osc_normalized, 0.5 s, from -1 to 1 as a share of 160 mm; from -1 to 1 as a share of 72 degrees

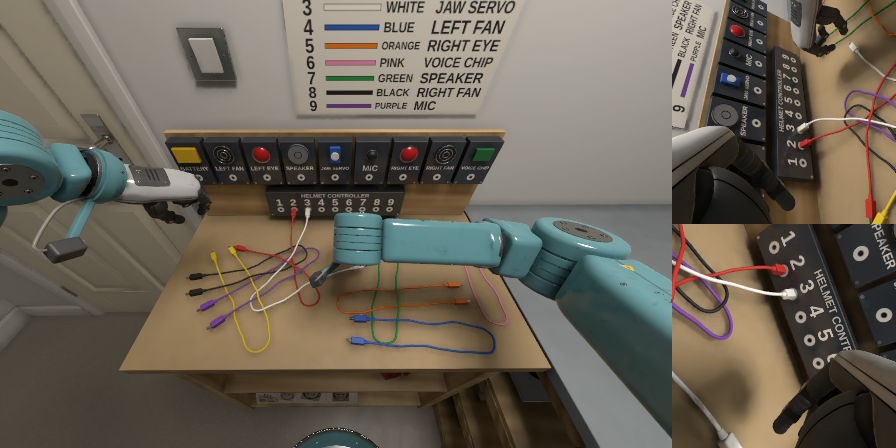R 502 -53 59, 9 -34 -94, 96 27 0, 11, tips 16 28 125, 15 66 125, 6 43 75. L 490 267 197, 35 24 -91, -58 82 0, 11, tips 16 -28 124, 15 -65 125, 7 -43 74. Base. Head 0 46. Camera 177 0 493, 70 0 -72, 0 -100 0

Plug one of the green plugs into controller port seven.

[-0.018, 0.004, -0.206, 0.008, -0.001, -0.015, 0.77, 0.000, 0.000, 0.000, 0.000, 0.000, 0.000, 0.000, 0.000, 0.000, 0.000, 0.000, 0.000, 0.000, 0.000, 0.000, 0.77, 0.000, 0.000, 0.000, 0.000, 0.000, 0.000, 0.000, 0.000, 0.000, 0.000, 0.000, 0.000, 0.000, 0.000]
